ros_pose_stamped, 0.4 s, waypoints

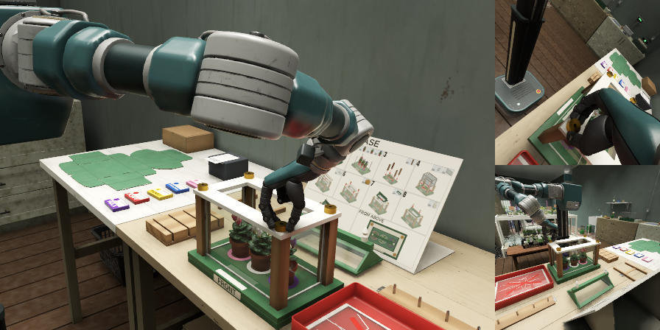R 394 -314 211, 0 -1 -100, -27 96 -1, 17, tips 16 30 124, 24 64 125, 6 62 124, -10 43 56, -22 42 51. Base. Camera -139 -849 565, 61 73 -30, 77 -64 1
pose: {position: {x: 0.3940, y: -0.3139, z: 0.2109}, orientation: {x: -0.137, y: 0.991, z: -0.004, w: 0.001}}
gripper: {position: 0.0175}
thumb: {thumb_x: 0.0159, thumb_y: 0.0305, thumb_z: 0.1240}
index: {index_x: 0.0240, index_y: 0.0636, index_z: 0.1246}
middle: {middle_x: 0.0058, middle_y: 0.0624, middle_z: 0.1244}
ring: {ring_x: -0.0099, ring_y: 0.0425, ring_z: 0.0562}
little: {little_x: -0.0217, little_y: 0.0419, little_z: 0.0513}
base: {forward: 0.0000, left: 0.0000, turn_left: 0.000}

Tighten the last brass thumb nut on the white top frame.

pose: {position: {x: 0.3932, y: -0.3121, z: 0.2119}, orientation: {x: -0.242, y: 0.970, z: 0.000, w: 0.001}}
gripper: {position: 0.0210}
thumb: {thumb_x: 0.0162, thumb_y: 0.0285, thumb_z: 0.1243}
index: {index_x: 0.0241, index_y: 0.0663, index_z: 0.1247}
middle: {middle_x: 0.0057, middle_y: 0.0638, middle_z: 0.1246}
ring: {ring_x: -0.0100, ring_y: 0.0427, ring_z: 0.0559}
little: {little_x: -0.0209, little_y: 0.0407, little_z: 0.0525}
base: {forward: 0.0001, left: 0.0001, turn_left: 0.001}
